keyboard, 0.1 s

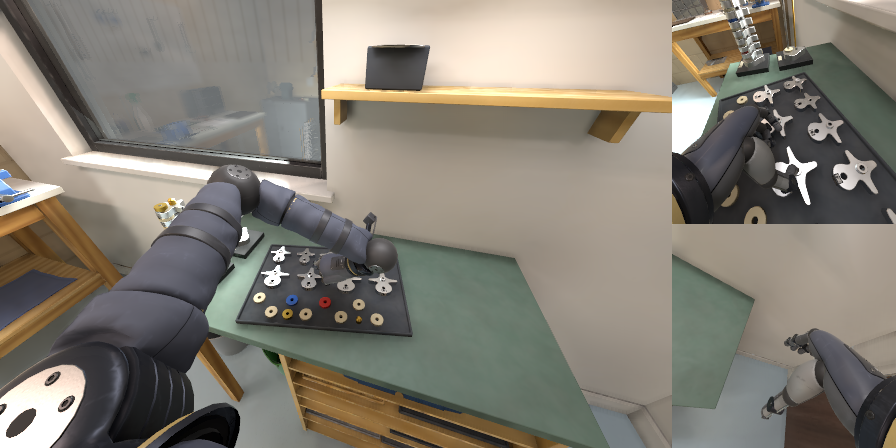R 545 275 132, 0 100 0, 51 0 86, 96, tips 15 -12 123, 21 106 124, 4 106 125, -13 107 122, -28 104 102. L -3 499 447, 4 90 44, 100 0 -9, 39, tips 15 -10 115, 15 -84 116, 6 -44 74, -10 -40 66, -22 -39 60. Base. Head 30 36. Camera 553, 0 59 81, 100 0 0

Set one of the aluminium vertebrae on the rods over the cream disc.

L> d7 f1 s6 i1 x1
